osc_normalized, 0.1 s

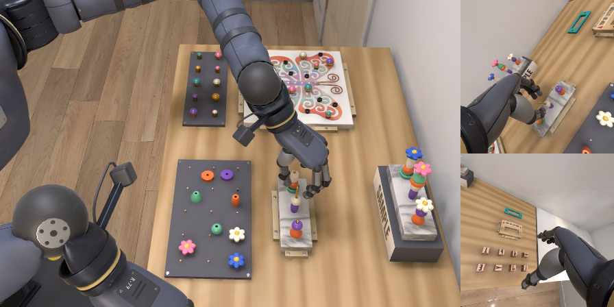R 588 -185 243, 0 0 -100, 100 0 0, 96, tips 15 -12 123, 21 106 124, 4 106 125, -13 107 122, -28 104 102. L 627 232 92, -4 -1 -100, -100 3 4, 27, tips 14 -26 124, 24 -67 126, 6 -68 125, -10 -40 65, -22 -40 59. Camera 782 -426 890, -28 62 -73, 91 41 0

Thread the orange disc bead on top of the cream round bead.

[0.000, 0.000, 0.000, 0.000, 0.000, 0.000, -1.00, 0.000, 0.000, 0.000, 0.000, 0.000, 0.000, 0.000, 0.000, 0.000, 0.000, 0.000, 0.000, 0.000, 0.000, 0.000, 0.002, 0.002, 0.051, -0.007, -0.024, 0.003, 0.44, 0.000, 0.000, 0.000, 0.000, 0.000, 0.000, 0.000, 0.000, 0.000, 0.000, 0.000, 0.000, 0.000, 0.000, 0.000]
